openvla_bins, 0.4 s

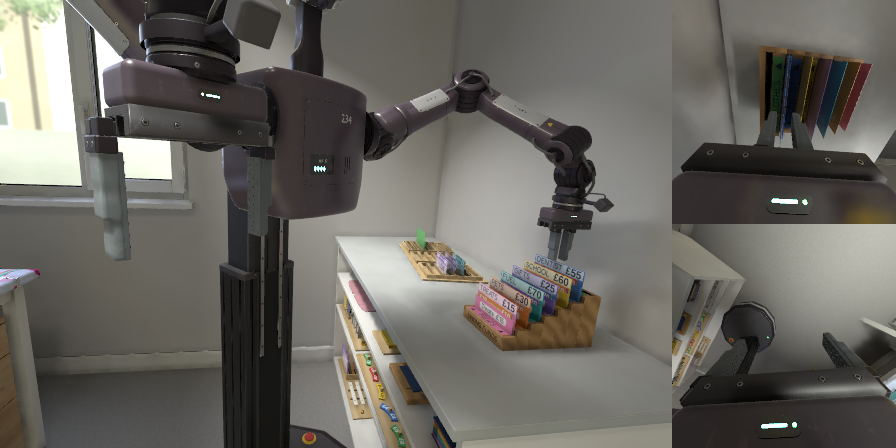R -116 6 280, -5 98 19, -64 12 -76, 110. L 567 80 842, -5 98 21, -99 -1 -15, 20. Base. Camera 1198, 4 -98 -19

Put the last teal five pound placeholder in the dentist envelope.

128 128 128 128 128 128 255 118 112 174 128 131 129 46 128 128 128
